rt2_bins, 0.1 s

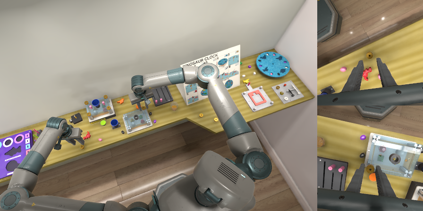R 633 31 938, -1 0 -100, 1 100 0, 31. L 580 453 930, 0 0 -100, 35 94 0, 38. Base. Camera 61 143 2041, 44 -16 -88, -40 -92 -3

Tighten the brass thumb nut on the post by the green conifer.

0 128 128 128 129 128 171 193 128 128 128 128 128 128 179 128 128 128
